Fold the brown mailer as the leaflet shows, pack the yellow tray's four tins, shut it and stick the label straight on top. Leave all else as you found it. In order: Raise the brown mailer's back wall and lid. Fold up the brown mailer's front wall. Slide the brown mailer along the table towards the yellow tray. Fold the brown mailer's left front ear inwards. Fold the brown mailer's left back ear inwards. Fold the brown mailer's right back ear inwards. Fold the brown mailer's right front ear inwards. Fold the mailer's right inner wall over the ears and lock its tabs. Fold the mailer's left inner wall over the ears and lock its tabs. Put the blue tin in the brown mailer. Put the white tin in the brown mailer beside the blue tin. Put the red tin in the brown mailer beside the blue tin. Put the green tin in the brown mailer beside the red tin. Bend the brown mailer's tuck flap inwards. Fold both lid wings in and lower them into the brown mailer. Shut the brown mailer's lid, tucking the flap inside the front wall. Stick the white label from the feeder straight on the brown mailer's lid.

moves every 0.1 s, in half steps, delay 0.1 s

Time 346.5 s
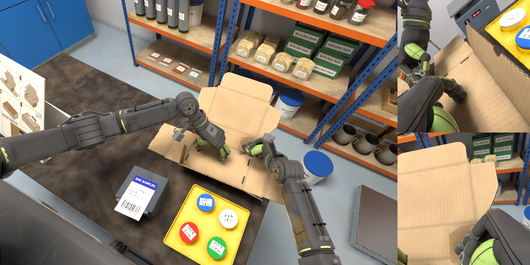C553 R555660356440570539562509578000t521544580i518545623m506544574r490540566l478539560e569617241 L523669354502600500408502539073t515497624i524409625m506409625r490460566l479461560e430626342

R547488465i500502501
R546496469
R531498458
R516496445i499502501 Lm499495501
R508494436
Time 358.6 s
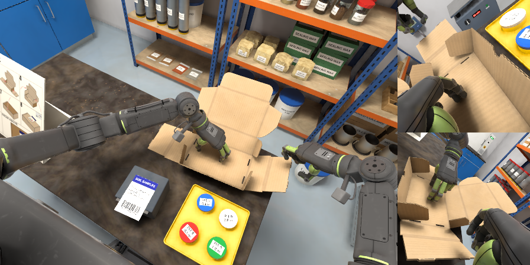C553 R582645331486598516439479576030t516516607i516578607m506544575r490540566l479539559e573609241 L523669354502600500408502539073t515497624i524409625m506409625r490460566l479461560e430626342

Re493516507
Re486528511
Re483534514
R497498500e481532515
Re481532518
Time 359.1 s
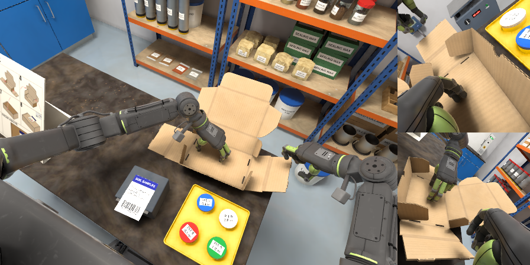C553 R582645331486598516439478576030t516516607i516578607m506544575r490540566l479539559e570615244 L523669354502600500408502539073t515497625i524409625m506409625r490460566l479461560e430626342

Re483526517
R497500500 Lm500496501
hold
Lm500496500
hold
Lt499500499
